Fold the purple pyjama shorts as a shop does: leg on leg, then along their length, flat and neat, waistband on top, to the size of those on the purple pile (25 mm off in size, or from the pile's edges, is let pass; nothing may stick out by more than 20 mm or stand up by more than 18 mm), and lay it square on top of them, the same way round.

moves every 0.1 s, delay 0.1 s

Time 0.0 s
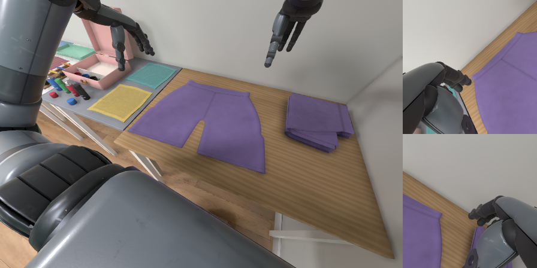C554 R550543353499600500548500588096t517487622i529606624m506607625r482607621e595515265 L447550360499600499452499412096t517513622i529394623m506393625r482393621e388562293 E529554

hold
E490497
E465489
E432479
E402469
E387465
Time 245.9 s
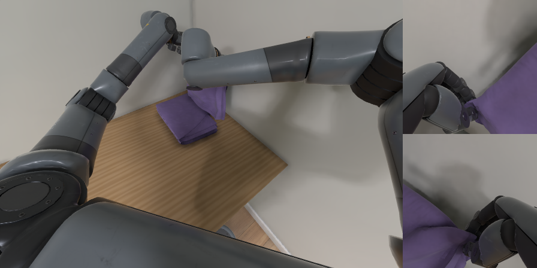C552 R520572374518596522573472562002t515542621i525561625m506562625r487554621e567519295 L489572421517594530420531448000t517457622i525441625m506440625r487448621e424561321 E514552

R490501493501500500500 L491501493501500498500
R491501493501499500500 L490501493
R491501493501499500500 L490501493501501499500
R490501493501500500500 L490501494501501499500
R489502493502500499500e492498500 L490502493501500498500
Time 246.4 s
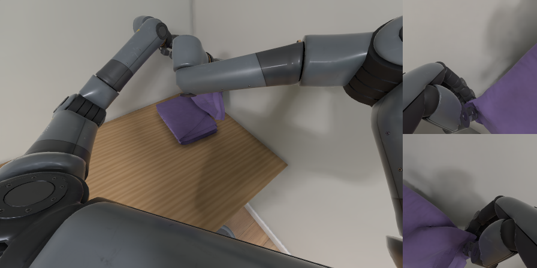C552 R514573370518595524573470562002t515542621i525561625m506562625r487554621e565519296 L483573417519593531421534449000t517457622i525441625m506440625r487448621e416563317 E514552

R489503493e492497500 L489503493
R489503492502500500500 L488503492500500498500
R489502492502500500500 L489502492
R489503492502499499500 L489504493500501499500
R489503492 L489503493500501498500
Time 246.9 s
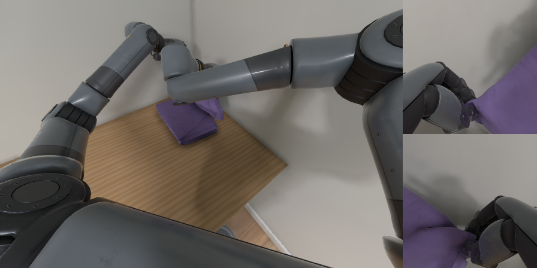C552 R508575367519594528572467561002t515543621i525561625m506562625r487554621e561519296 L478575414522592532422536449000t516457622i525441625m506440625r487448621e410566312 E514552

R489505492501500500500 L489505493500500498500
R489506492502500500500 L489506492
R489507492 L489508492501500499500
R489507493 L489507493
R489507493501500500500 L489508493501500499500
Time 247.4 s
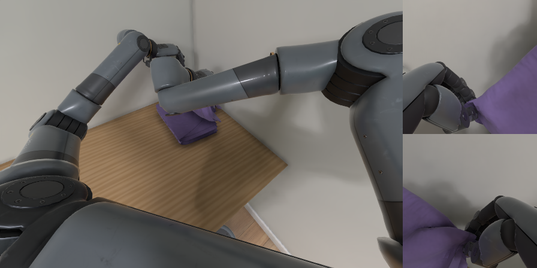C552 R502578362520593530571465561002t515543621i525561625m506562625r487554621e557520297 L471578410525591533423539450000t517457622i525441625m506440625r487448621e404569307 E514552

R490507493 L489507493501500498500
R494504495 L493504495
hold
hold
hold
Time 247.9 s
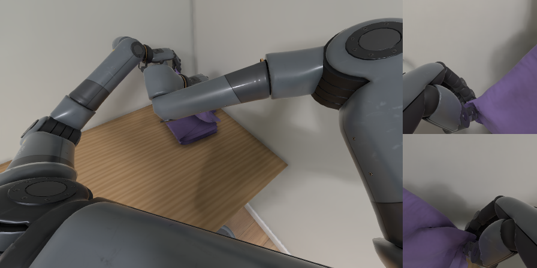C552 R499581360520593531571465560002t515543621i525561625m506562625r487554621e554522298 L468581407526590534424541450000t517457622i525441625m506440625r487448621e400571303 E514552

hold
hold
hold
hold
hold
R496504497501499500500 L495504497
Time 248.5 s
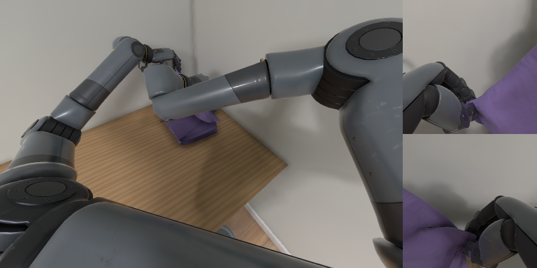C552 R499580360520593531571465560002t515543621i525561625m506562625r487554621e554522298 L468581407526590534424541450000t517457622i525441625m506440625r487448621e400571303 E514552

R491509494 L491508494
R489511492 L489510492
R489510492 L488511492500500499500
R490510493501500501500e490502500 L489511493
R490511493e490503500 L490510493
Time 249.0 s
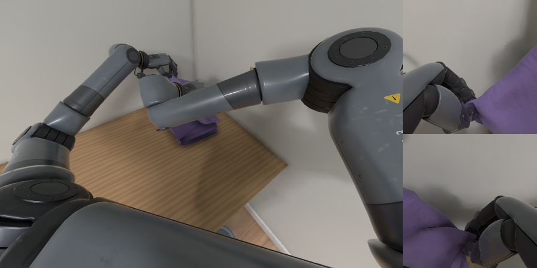C552 R494585357519593532571464561002t515543621i525561625m506562625r487554621e551524298 L463585404527590534424542450000t517457622i525441625m506440625r487448621e397572299 E514552

R490511493 L490510493500501499500
R490511493 L490512493
R490512493501500501500 L490513493500500499500
R491512493 L490512493500500499500
R491512494 L490512494
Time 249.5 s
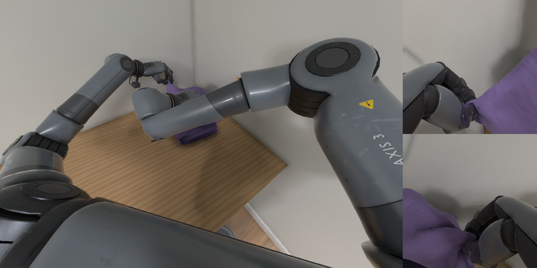C552 R489592354518592534571464560002t515543621i525561625m506562625r487554621e546527298 L457592400529590534424543450000t517457622i525441625m506440625r487448621e394575293 E514552

R491512494501499500500 L490512494500501499500e494501491
R491512494 L491512494
R492512494 L491512494500500499500
R492511494500500501500 L492511495500500499500
R492511494501500501500 L492511495499501499500
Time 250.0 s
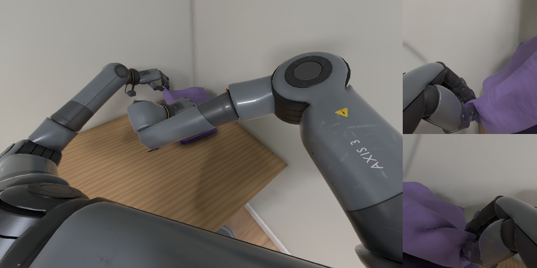C552 R484598351518592535571464560002t515543621i525561625m506562625r487554621e541532299 L452598397530589534425544451000t517457622i525441625m506440625r487448621e391576288 E514552

R492511495 L492512495499501499500
R492512494 L492512494500500499500
R493511494500499501500 L491512494500500499500
R493510494e493504499 L492510494501500499500
R493510495e489503498 L493509495501500499500
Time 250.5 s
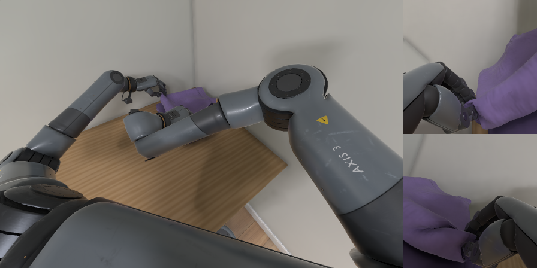C552 R480605348516592536571464561002t515543621i525561625m506562625r487554621e537536298 L448605394532589533425546451000t517457622i525441625m506440625r487448621e390579284 E514552

R493509495e490504498 L493509495
R495506497e494505499 L495506497
hold
hold
hold
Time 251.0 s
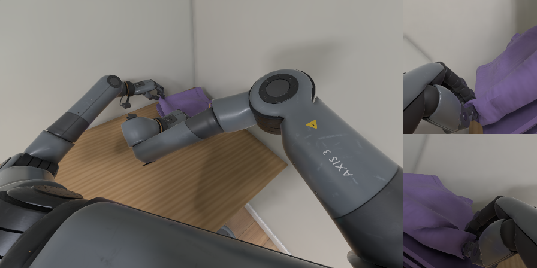C552 R477608346516592536571464561002t515543621i525561625m506562625r487554621e534537298 L445608393533588534426547452000t517457622i525441625m506440625r487448621e389581281 E514552

hold
hold
hold
L500501500
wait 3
Re501505501
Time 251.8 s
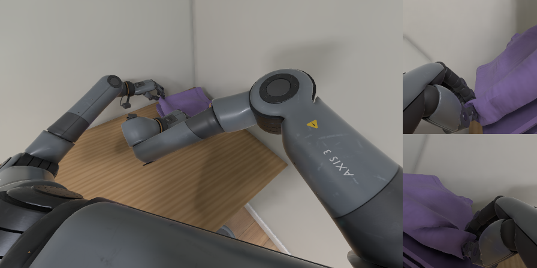C552 R477608346516592536571464561002t515543621i525561625m506562625r487554621e534537298 L445608393533588534426546452000t517457622i525441625m506440625r487448621e389581281 E514552

Re507516503
Re508525503
Re508528503
Re507527502 L500500500500500499500
R499502500500501499500 L498502500501500498500
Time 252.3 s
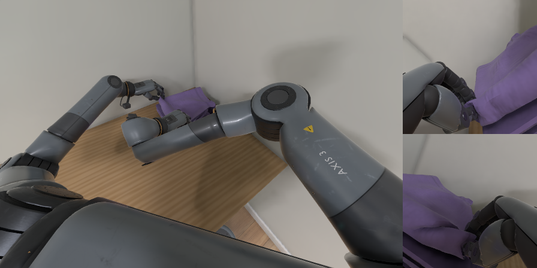C552 R477607346516592536571464561002t515543621i525561625m506562625r487554621e537546299 L445608393533588534426546452000t517457622i525441625m506440625r487448621e389581281 E514552

R498503500501501498500 L497504499501501497500
R497505499501500497500 L496505499501501497500
R496506499501500497500e490499497 L496506499502500496500
R496507499500501496500 L495508498502500495500
R496507499500501496500 L494509498503500495500
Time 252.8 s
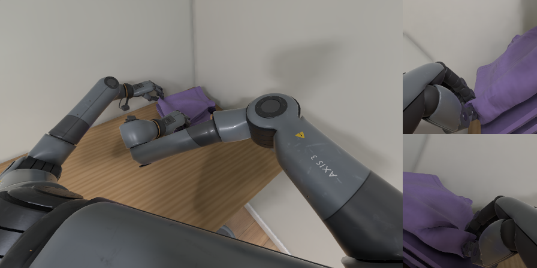C552 R476609346520591536570461560002t515543621i525561625m506562625r487554621e534549298 L444610393538585536428552453000t516457622i525440625m506440625r487448621e390584280 E514552

R496506499 L496507499
hold
hold
R500502501
hold
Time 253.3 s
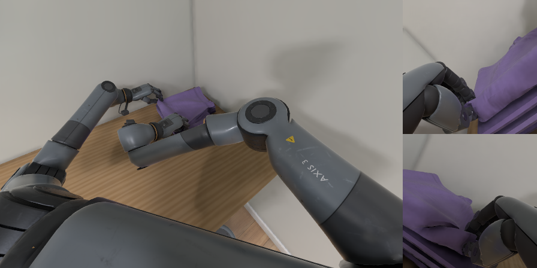C552 R475611346524590537569458559002t515543621i525561625m506562625r487554621e531551297 L443611392542582538431556455000t516457622i525440625m506440625r487448621e391588279 E514552

hold
hold
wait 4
R500500501499500502500t506527486i498479492m500488495r500501500 L500501501499500502500t505472485i498522490m500512494r500499500
R500498501498500503500t504512495i499488496m500493497r500504500 L500498501497500504500t503486494i499513495m500507497r500496500
R501498501496500505500t502490501i500502499m500502499r499508499e508495503 L501497501496500506500t501508501i500499499m500497499r499492500
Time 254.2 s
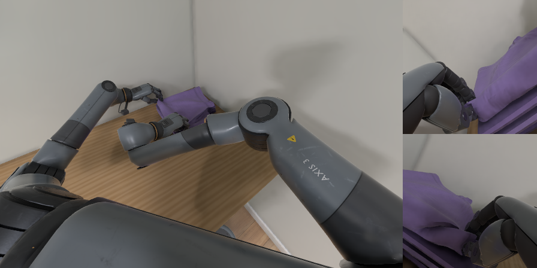C552 R475610346523590536570459559003t515542621i525561625m506562625r487554621e531550297 L443611392541583537430555454001t516458622i525440625m506440625r487448621e391587279 E514552

R501498501496500506500t502479502i501511500m500510499r499512500 L501497501496500507500t500519502i501489500m500489500r499487500
Rt502477502i501513500m500512500r499510500 L500497501497500505500t500522501i501487499m500486499r499484500
Rt501482501i501512500m500511500r499511500 Lt500517501i501487500m500491500r499490500
R500499500t500495500i500503500m500503500 L500500500t500506500i500496500m500497500r499494500
Rt500501500m500499500 Lt500499500i500501500
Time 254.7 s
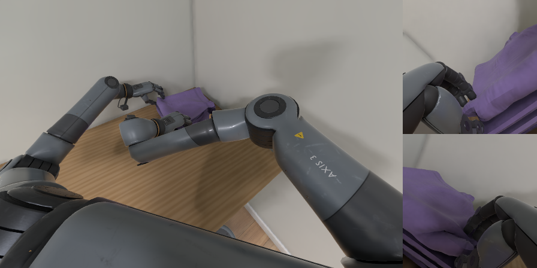C552 R475610346517593532572466561039t517518624i526574624m506574624r485570621e534549298 L443610392534588532426547451035t517479623i526427625m506428624r485430621e389582281 E514552

Rt500503500 Lt500498500m500501500
Rt500506500m500501500r500497500
R500500500t500510499i500498500m500499500
Rt500510498i500497499e498497500
Rt500506499r500498500
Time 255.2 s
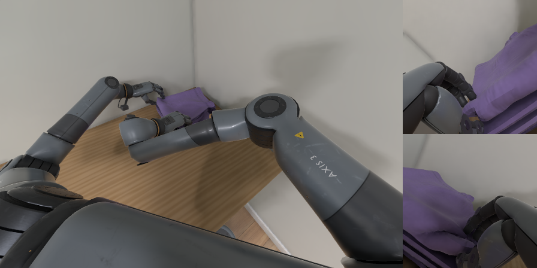C552 R475610346517593532572466561029t517527623i526572625m506573624r485570621e534549298 L443610392534588533426547451032t517478624i526429624m506429624r485429621e389582281 E514552

Rt500501500m500499500r500497500
Rt500498501
Ri500501501
hold
Rt500499500
Rm500499500r500499500
R500500499498500502500 L499500499498500502500
R498500499495499504500e505493501 L497500498496501506500
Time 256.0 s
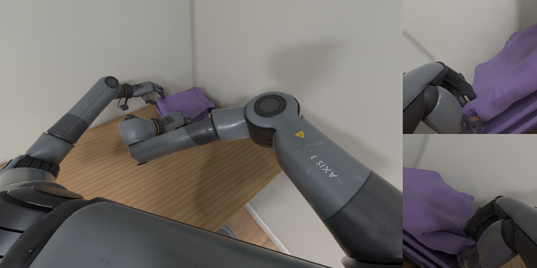C552 R475610346518593532572465561027t517528623i526571625m506571624r486566621e534548298 L443610392534588533426547451032t517478624i526429624m506429624r485429621e389582281 E514552

R497499499494499505500t500499500 L497499498494501508500
R496499498494499505500e504492501 L497500498493500508500
R493500495493498505500e502489501 L492501495493500508500
R488500491493497505500e498486499 L487501491493501508500e497493501
R486500489495497504500e495490498 L485501490495501506500e493485497
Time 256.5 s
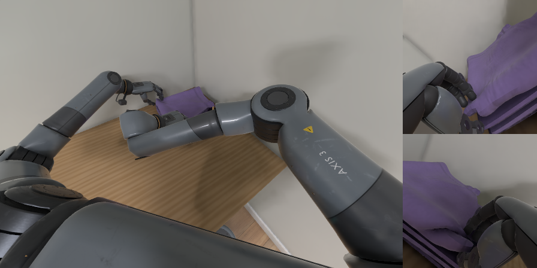C552 R473610344509597522573478565028t517527623i526571625m506571624r486566621e536544299 L440610390522595522420531448032t517478624i526428624m506429624r485429621e387576283 E514552

R485500489497497502500e492492497 L485501490e492488493
R487500490498498501500e491494497 L486500491e493494491
R488500491499498501500t500495501i500501500m500501500r499507500e493501498 L487500491i500501500
R490498490500495501500e501499500 L488496490
R494494488501491502500i500501500e506487501 L491491488500500499500
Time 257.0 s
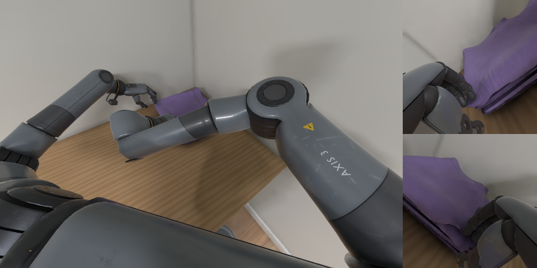C552 R465610339504598517570485570029t517526623i526571625m506571624r486567621e532541298 L432611385518597518419525447032t517478624i526429624m506429624r485429621e384572280 E514552

R497492486502489502500t500498500e509480501 L494488487501500498500
R498492486502488502500 L495488487501500498500
R498493488501488501500 L495489489501500498500
R499496490502488500500 L497494491501500498500
R500497490502487500500 L499496493501500498500
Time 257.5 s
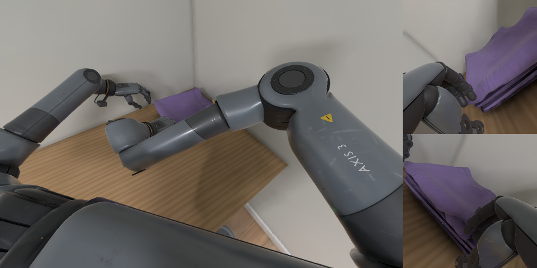C552 R463607332497598520555485582034t517521624i526572625m506572625r485573621e537534298 L428606379520596520420528448032t517478624i526429624m506429624r485429621e380569273 E514552

R501497489502487500500e516499503 L500496493501500498500
R501497490502487500500e514498502 L500496493501500498500
R500497490502487500500 L500496493501500498500
R499497490502487500500 L499496493501500498500
R500497490503487500500 L499496492501500498500
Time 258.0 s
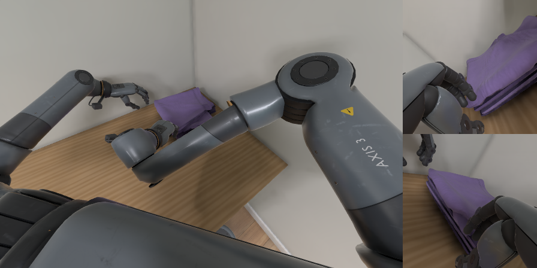C552 R463605326492597522534482592034t517521624i526572625m506572625r485573621e543531299 L428603375524595522421532448032t517478624i526429624m506429624r485429621e379570268 E514552

R501499490503487500500 L500497493
R501500490503487500500 L501498495501501499500
R501501492504487499500 L501498497
R501502492504486499500e509492499 L500499497500500499500
R501502491504486499500e507490498 L500499497500500499500
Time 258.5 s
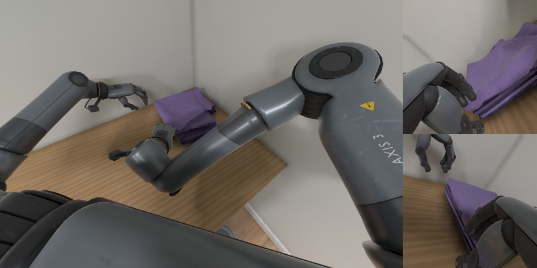C552 R463604321487596526510475596034t517521624i526572625m506572625r485573621e549528299 L428601372526594524421535449032t517478624i526429624m506429624r485429621e378571264 E514552

R501502491504486499500e509494499 L500498497501500499500
R501501491504487498500e508494499 L500498496501500499500
R501502491503487498500 L501499496
R500501494502490499500 L501499498500500499500
L500499500
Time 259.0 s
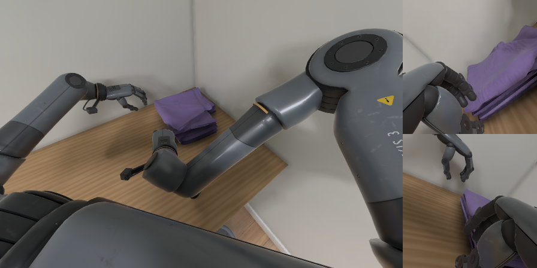C552 R463605317482594529484468594034t517521624i526572625m506572625r485573621e553525298 L428601370528593524422537449032t517478624i526429624m506429624r485429621e378572262 E514552

hold
hold
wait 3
R500500501
hold
hold
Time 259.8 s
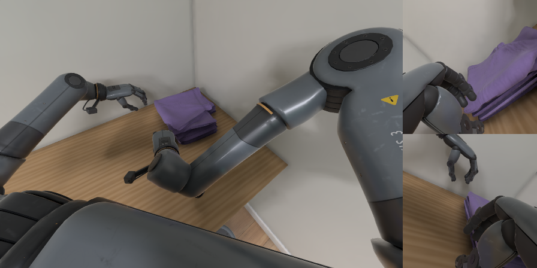C552 R463605316482594528480468593034t517521624i526572625m506572625r485573621e554524298 L428601370529593524422537449032t517478624i526429624m506429624r485429621e378572262 E514552

L514498501499500502500
L528496503497500504500
L533495504496500505500
L533495504497500505500e500480519
L532495503497500504500e501480519
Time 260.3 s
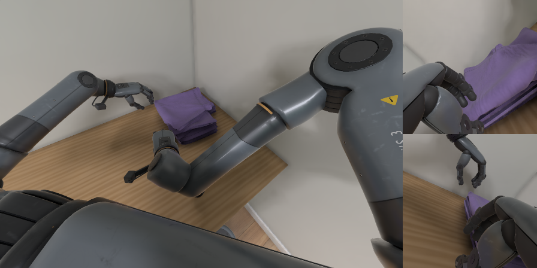C552 R463606317482594528480468593034t517521624i526572625m506572625r485573621e554525298 L437600371524595521421532448032t517478624i526429624m506429624r485429621e378568267 E514552

L532495503497500504500
L532495504497500504500
L533495504497500504500
L533497503496500505500
L533499503496500505500
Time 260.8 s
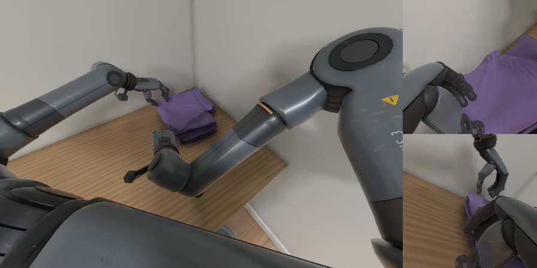C552 R463605317482594528480468593034t517521624i526572625m506572625r485573621e554524298 L455597373516598515418521447032t517478624i526429624m506429624r485429621e381560279 E514552

L533500503496500505500
L533500503495500505500
L533500503495500506500
L534500503496500506500
L534500503496500505500
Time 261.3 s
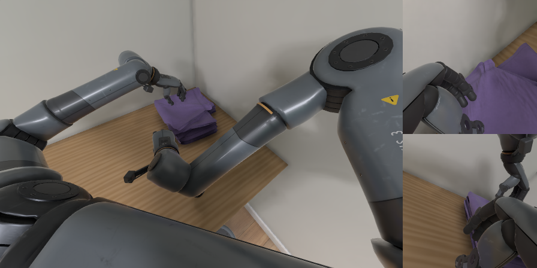C552 R463605317482594528480468593034t517521624i526572625m506572625r485573621e554524298 L472597375505600505416507446032t517478624i526429624m506429624r485429621e390563294 E514552

L533501503496500505500
L533501503496500505500
L533501503496500505500
L528506504496500505500
L522511506497500504500
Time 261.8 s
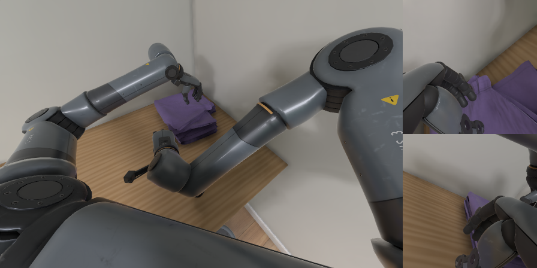C552 R463605317482594528480468593034t517521624i526572625m506572625r485573621e554524298 L490598376495600497416494446032t517478624i526429624m506429624r485429621e405566309 E514552

L518514507498500504500
L517515506498500503500
L511522504499500502500
L504527501
L500519499
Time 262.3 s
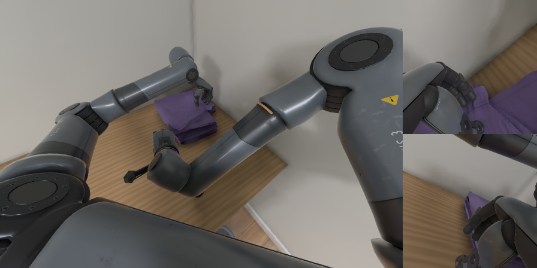C552 R463605317482594528480468593034t517521624i526572625m506572625r485573621e554524298 L500606379488599492417486446032t517478624i526429624m506429624r485429621e416569315 E514552

L499506500
L499501500
hold
hold
L499503500
